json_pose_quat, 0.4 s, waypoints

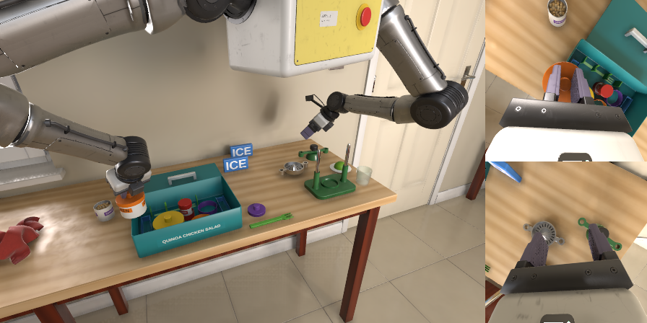R 237 -342 161, 61 21 -77, 32 -95 0, 70. L 276 389 179, 62 9 -78, 13 -99 0, 20. Base. Camera -414 491 568, 71 -52 -46, -61 -79 -5
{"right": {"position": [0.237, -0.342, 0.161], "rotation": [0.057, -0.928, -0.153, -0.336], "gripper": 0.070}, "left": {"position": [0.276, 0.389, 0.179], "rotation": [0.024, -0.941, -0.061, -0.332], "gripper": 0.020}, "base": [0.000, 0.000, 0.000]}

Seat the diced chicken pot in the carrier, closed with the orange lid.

{"left": {"position": [0.202, 0.239, 0.180], "rotation": [-0.017, -0.942, 0.045, -0.332], "gripper": 0.011}}
